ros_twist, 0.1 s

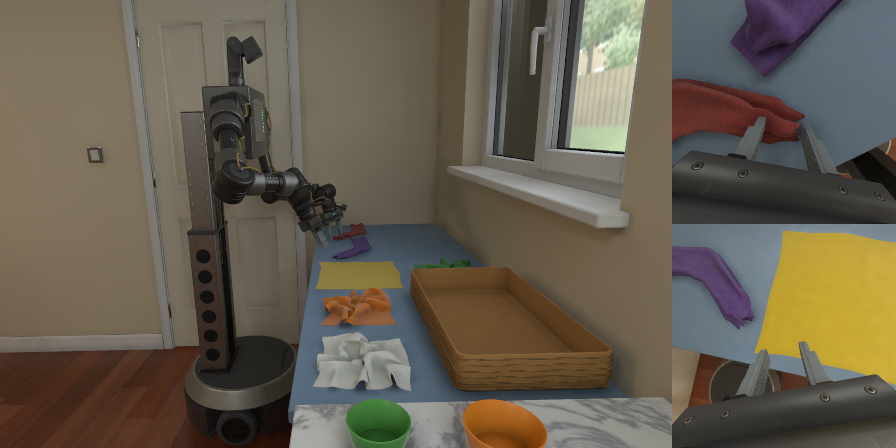R 388 -300 897, 40 16 -90, 39 -92 0, 42. L 437 109 819, 19 1 -98, -75 -64 -15, 50. Base. Camera 431 -1753 1299, 1 98 -22, 100 -1 -2

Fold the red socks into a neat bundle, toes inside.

right_twist: {linear: {x: 0.000, y: 0.000, z: 0.000}, angular: {x: 0.00, y: 0.00, z: 0.00}}
right_gripper: {position: 0.042}
left_twist: {linear: {x: 0.000, y: 0.000, z: -0.017}, angular: {x: 0.00, y: 0.00, z: 0.00}}
left_gripper: {position: 0.050}
cmd_vel: {linear: {x: 0.000, y: 0.000}, angular: {z: 0.00}}
